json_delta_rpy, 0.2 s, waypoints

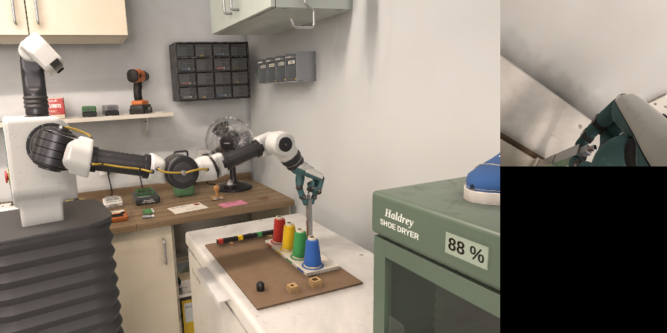R 725 -336 179, -1 -1 -100, 99 -17 -1, 3, tips 15 33 124, 16 57 125, 7 45 63, -10 43 56, -22 42 51. Base. Camera -88 -1364 545, 49 85 -19, 86 -51 -4

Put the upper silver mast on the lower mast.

{"arm": {"position": {"x": 0.3, "y": -0.2, "z": -2.3}, "rotation": {"roll": 0.0, "pitch": 0.0, "yaw": 0.1}, "grip": 0.00, "thumb": {"thumb_x": 1.3, "thumb_y": 12.9, "thumb_z": -4.5}, "index": {"index_x": 2.0, "index_y": -12.7, "index_z": -4.8}, "ring": {"ring_x": -0.3, "ring_y": -0.6, "ring_z": -0.1}, "little": {"little_x": 0.4, "little_y": 0.0, "little_z": 0.1}}, "base": {"forward": 0.0, "left": -0.1, "turn_left": 0.0}}
